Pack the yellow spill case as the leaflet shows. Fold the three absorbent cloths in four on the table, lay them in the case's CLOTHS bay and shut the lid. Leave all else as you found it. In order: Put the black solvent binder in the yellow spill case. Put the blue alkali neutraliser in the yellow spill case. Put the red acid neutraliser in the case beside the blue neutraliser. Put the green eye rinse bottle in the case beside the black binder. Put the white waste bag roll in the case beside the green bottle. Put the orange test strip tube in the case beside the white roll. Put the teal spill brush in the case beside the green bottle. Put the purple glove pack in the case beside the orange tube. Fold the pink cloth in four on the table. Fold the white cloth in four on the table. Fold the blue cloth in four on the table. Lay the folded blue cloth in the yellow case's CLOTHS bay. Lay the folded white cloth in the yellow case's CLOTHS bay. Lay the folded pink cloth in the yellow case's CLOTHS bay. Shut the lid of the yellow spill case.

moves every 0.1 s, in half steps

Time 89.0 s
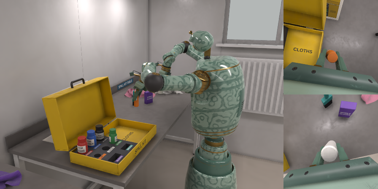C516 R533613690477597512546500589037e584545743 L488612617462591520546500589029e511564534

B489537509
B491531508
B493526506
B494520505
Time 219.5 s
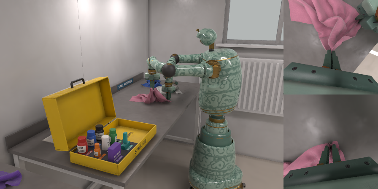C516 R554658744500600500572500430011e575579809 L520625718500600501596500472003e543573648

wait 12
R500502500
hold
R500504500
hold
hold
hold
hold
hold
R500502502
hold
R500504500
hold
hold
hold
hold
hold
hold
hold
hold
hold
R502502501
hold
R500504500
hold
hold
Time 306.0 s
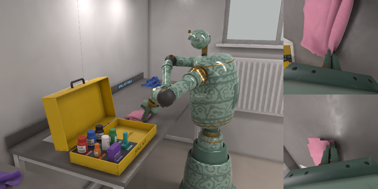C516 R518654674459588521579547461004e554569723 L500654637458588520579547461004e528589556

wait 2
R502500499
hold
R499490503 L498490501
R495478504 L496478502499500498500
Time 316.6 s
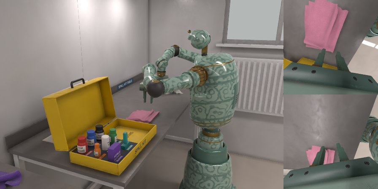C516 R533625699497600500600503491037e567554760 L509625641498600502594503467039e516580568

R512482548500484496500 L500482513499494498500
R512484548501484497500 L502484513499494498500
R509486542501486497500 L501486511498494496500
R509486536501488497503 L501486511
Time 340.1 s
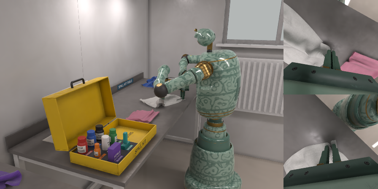C516 R587658757500600499547499412011e603582825 L540639702500600500473500404002e529602633

R498504505500500500497
hold
R500504504500500500495
hold
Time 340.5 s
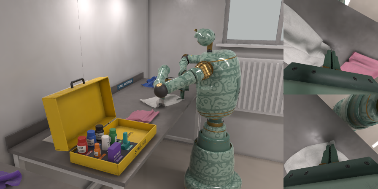C516 R586658758500600499547499412003e604582825 L540639702500600500473500404002e529602633

R499504503
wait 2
R501504502
hold
R499502503 L500498500
R495488503502498499500 L498488501
R488472503502494499500 L497474499500498500500
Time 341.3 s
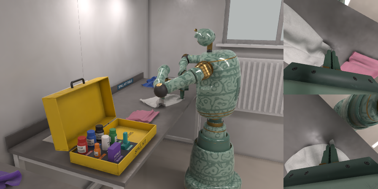C516 R586657758501600499548499412003e604581825 L540638702500600500473500404002e528601633

R482454504501490502500 L496462497500494500500
R478440504501486502500 L495452498500492500500
R475434508503484501500 L491446500500490500500e487460504
R469434510503484501500 L487446502501488502500
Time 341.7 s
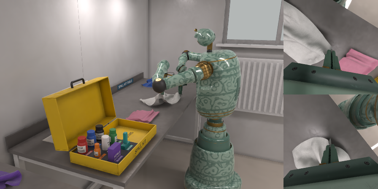C516 R581645759499600501556501417003e604572825 L538629702499600500478500402002e526593633

R464434513504486505500 L482444504504486505500
R460434517506484508500 L478442506506482508500
R460438517507484510500 L475444508507480510500
R456438519507484510500 L471444510507480510500
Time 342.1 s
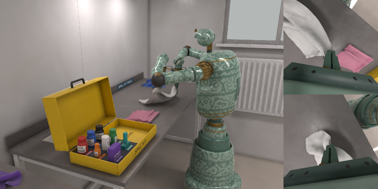C516 R572631763494600504565507424003e605562825 L534617703494600504491503400002e524583633

R455438522508484512500 L469442510507480510500
R457438521508484512500 L471442510507480510500
R457436521508482512500 L472442511507478510500
R455438522507484510500 L469442513508478512500
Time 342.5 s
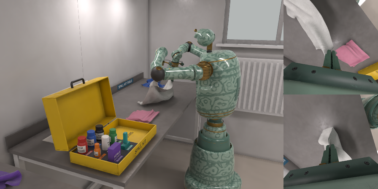C516 R563618767486599508573516434003e608552824 L527604706486599507506508401002e524574634

R453440523508486512500 L465442515510482511500
R453440523510490511500 L461444517510486511500
R451442524511492513500 L458444518511486513500
R449444523509494514500 L454442520512486512500
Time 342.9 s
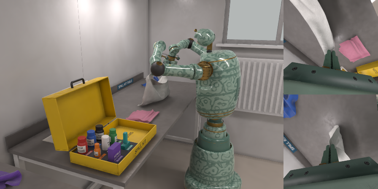C516 R552605773477597513577526441003e610545822 L518592709477597512517516403002e524567636

R450444525509494514500 L451442524512488512500
R450444525511494513500 L451446524512488512500
R448442525511494514500 L452444525513488514500
R450444525510494515500 L453444523511488514500
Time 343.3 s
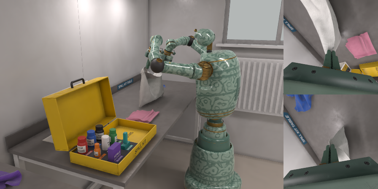C516 R541593778467593518576537447003e610540819 L508580715468593518524526407002e523562641

R451442526509494514500 L453442523511488514500
R449442527509494514500 L451442524512488512500
R450444525510494515500 L451444524512490512500
R447444524510494515500 L451444524511488514500
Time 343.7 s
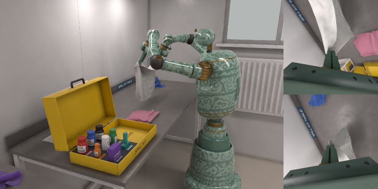C516 R529581784458588522574548453003e610536816 L497568720459588522529536412002e523558647

R450444525509494514500 L453446523511488514500
R448446525511494513500 L451448524513488514500
R444454527511494514500 L446454526513488514500
R441464529510496515500 L442464528513490514500
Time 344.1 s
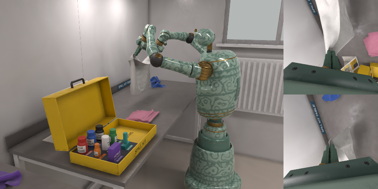C516 R517570789449582526571558460003e607534812 L486557725449582526534546418002e523556655

R437476531509498518500 L437476531514492515500
R432484533509498518500 L432484533514492515500
R430488534511498517500 L430488534514492515500e500528545
R430490534511498517500 L431490536517492516500e500526542
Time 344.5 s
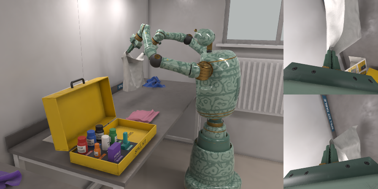C516 R503566797439573531565568465003e602536809 L471552732440574530534557425002e523560665

R430490534511498519500 L429492537517492516500e503518538
R432492533509498518500 L430492534515494517500
R439492530508500516500 L439492530514494515500
R448492525507500514500 L448492525513494514500
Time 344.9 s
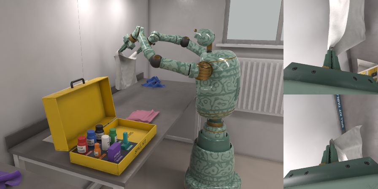C516 R488564804431564534557577471003e595541804 L456551740432564534531568434002e524561673

R462494518505500511500 L460492519510496511500
R475496512504498509500 L473494513506498508500
R487498506 L487496506
hold
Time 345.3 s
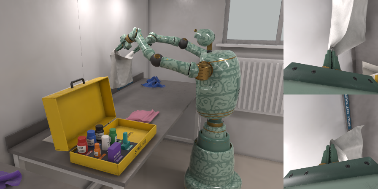C516 R482563807427559536552581474003e591544802 L450550743428559536529573438002e525560676

L502498499
hold
hold
hold
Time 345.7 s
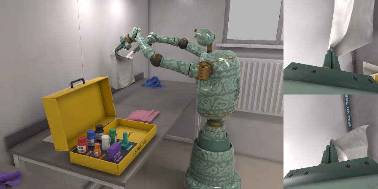C516 R482563807427559536552581474003e591544802 L450550743428559536529573438002e525560676

L503500501
L504500503
hold
hold
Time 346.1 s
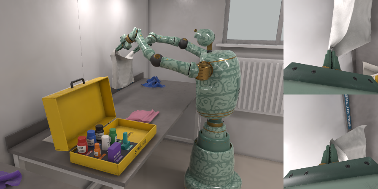C516 R482563807427559536552581474003e591544802 L450550743428559536529573438002e525560676

hold
hold
hold
hold
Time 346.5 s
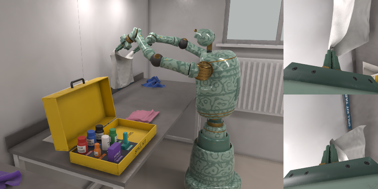C516 R482563807427559536552581474003e591544802 L450550743428559536529573438002e525560676

hold
hold
hold
hold
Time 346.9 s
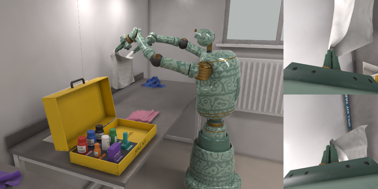C516 R482563807427559536552581474003e591544802 L450550743428559536529573438002e525560676

hold
R502512504 L503512501502498499500
R504526507499500498500 L504528503501498497500
R507542510498500496500 L504546505498500496500
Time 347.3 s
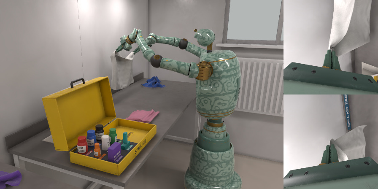C516 R482566808428559536553581474003e592546803 L450553743428559535530573438002e525562676

R509550514497500495500 L505556506497500495500
R510558515497500495500 L508564507497500495500
R512560516497500495500 L508566507497500495500
R511560514497500495500 L507568505497500495500
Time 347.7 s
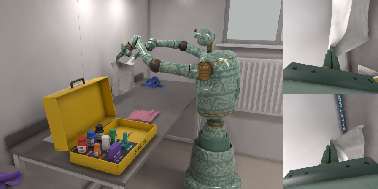C516 R484578811430563535556578472003e593550808 L452567745430563534532570437002e523570674

R513560514497500495500 L510566506497500495500
R518556509497500495500 L515562504497500495500
R524550504496500493500 L523554498496500493500
R534544497496500491500 L535548490496500491500
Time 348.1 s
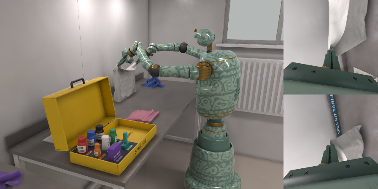C516 R487591813433566533559575470003e595555813 L455581746433567533535568435002e522579672

R539540490496500487500 L543542483496500487500
R548536483495500485500 L552536479493500486500
R552532479494500487500 L557532476493500486500
R555530475494500487500 L561530475493500486500
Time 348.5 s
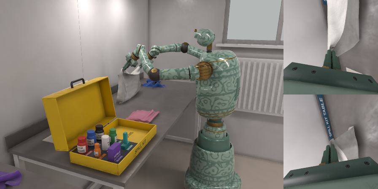C516 R497599810439573530566568468003e599555817 L465589742439573530541562433002e522584666

R555530475493500486500 L560532473493500486500
R551532477493500486500 L556534473493498486500
R551534477494500487500 L556538473493498486500
R551534477494500487500 L557540475493500486500
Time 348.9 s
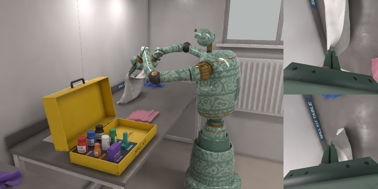C516 R508607805446580527572560465003e603555821 L477597736446580526547555431002e522588660

R550534475494500487500 L554542474493500486500
R549536476494500487500 L552540475493500486500
R546538475494500487500 L552542475493500486500
R547538477494500487500 L554544474493500486500
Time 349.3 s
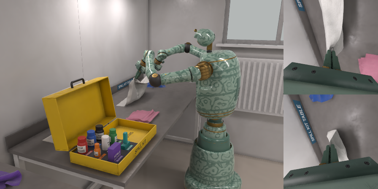C516 R519615800454585523577552462003e606556824 L489606731454586523552547428002e522591653

R549538476494500487500 L554544474493500486500
R549536476494500487500 L552542475491500486500
R549536476494500487500 L554542474491500486500
R549536476494500487500 L554542474493500486500
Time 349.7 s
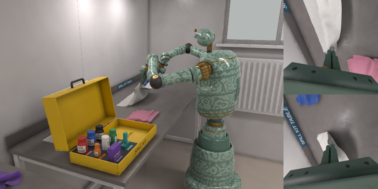C516 R529623795461590519581543460003e608558826 L500616725462591518556538426002e523592647

R547536477494500487500 L552542475493500486500
R549538476494500487500 L552544475493500486500
R549536476494500487500 L552542475494500487500
R549536476494500487500 L554542474494500487500
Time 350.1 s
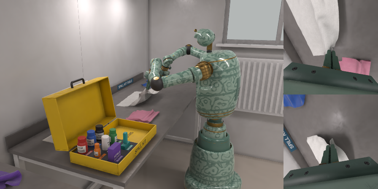C516 R539631790470594515584534458003e609561827 L512625719471595514559529424002e524594642

R548536475494500487500 L554542474493500486500
R548536475494500487500 L552540475493500486500
R549534476494500487500 L554540474493500486500
R549530478494500487500 L554538474494500487500e508518485
